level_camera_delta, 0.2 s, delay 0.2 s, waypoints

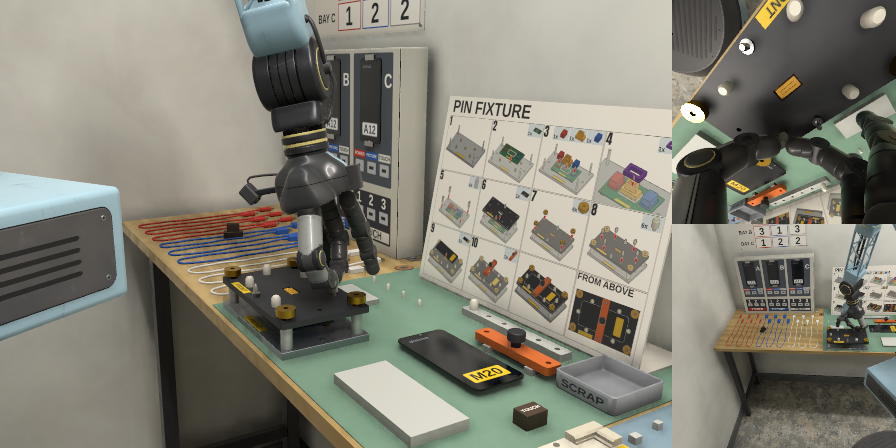R -4 285 846, 19 98 -8, 28 3 96, 4, tips 0 -15 158, 30 95 176, 0 12 160, -30 95 176. Base. Camera 350, 0 23 97, 100 0 0

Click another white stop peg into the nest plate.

R500510500500499500496t500514490i500501500m500478486r500500500 B500500500
